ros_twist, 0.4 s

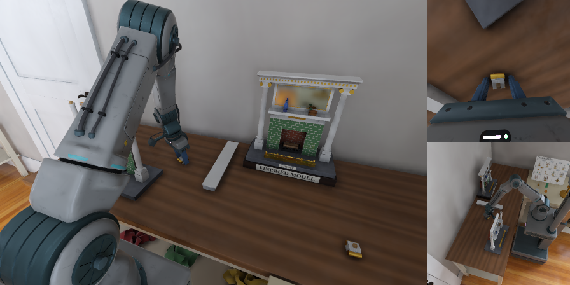R 587 134 17, 18 -10 -98, 47 88 0, 44. Base. Camera -16 -258 525, 79 33 -52, 37 -93 -2

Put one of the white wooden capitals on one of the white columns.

twist: {linear: {x: 0.000, y: 0.001, z: -0.001}, angular: {x: 0.00, y: 0.00, z: 0.00}}
gripper: {position: 0.017}
cmd_vel: {linear: {x: 0.000, y: 0.000}, angular: {z: 0.000}}
